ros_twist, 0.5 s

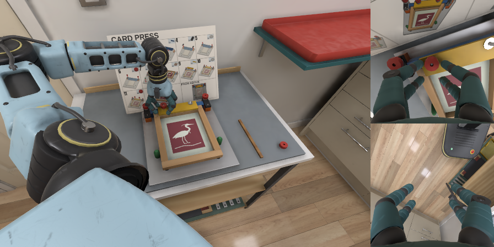R 336 -324 153, 0 0 -100, -13 99 0, 70, tips 19 -43 131, 19 43 131, -19 43 131, -19 -43 131. L 357 448 81, 0 0 -100, 66 -75 0, 31, tips 19 24 131, 19 -24 131, -19 -24 131, -19 23 131. Base. Head 46 50. Camera 105 56 534, 44 47 -77, 72 -69 0

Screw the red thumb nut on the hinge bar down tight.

right_twist: {linear: {x: 0.000, y: 0.000, z: 0.000}, angular: {x: 0.00, y: 0.00, z: 0.00}}
right_gripper: {position: 0.070}
right_thumb: {thumb_x: 0.000, thumb_y: 0.000, thumb_z: 0.000}
right_index: {index_x: 0.000, index_y: 0.000, index_z: 0.000}
right_middle: {middle_x: 0.000, middle_y: 0.000, middle_z: 0.000}
right_ring: {ring_x: 0.000, ring_y: 0.000, ring_z: 0.000}
left_twist: {linear: {x: -0.002, y: 0.002, z: 0.002}, angular: {x: 0.00, y: 0.00, z: -0.13}}
left_gripper: {position: 0.024}
left_thumb: {thumb_x: 0.000, thumb_y: -0.007, thumb_z: 0.000}
left_index: {index_x: 0.000, index_y: 0.006, index_z: 0.000}
left_middle: {middle_x: 0.000, middle_y: 0.008, middle_z: 0.000}
left_ring: {ring_x: 0.000, ring_y: -0.005, ring_z: 0.000}
cmd_vel: {linear: {x: 0.000, y: 0.000}, angular: {z: 0.000}}
head: {pan: 0.00, tilt: 0.00}
